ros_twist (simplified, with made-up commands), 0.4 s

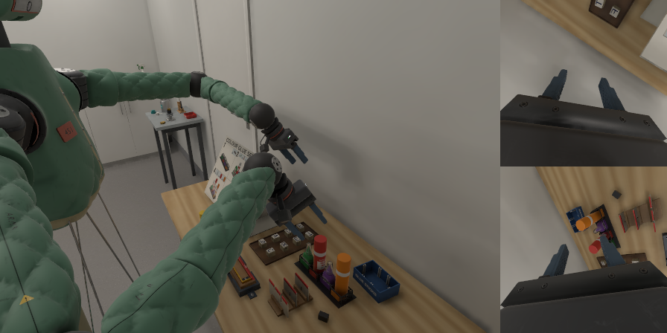R 744 -302 271, 56 -5 -83, -83 0 -56, 60. L 834 52 288, 57 -14 -81, -32 87 -37, 60. Base. Camera 500 -892 756, 15 89 -44, 98 -20 -7

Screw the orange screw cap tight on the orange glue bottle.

finished: true
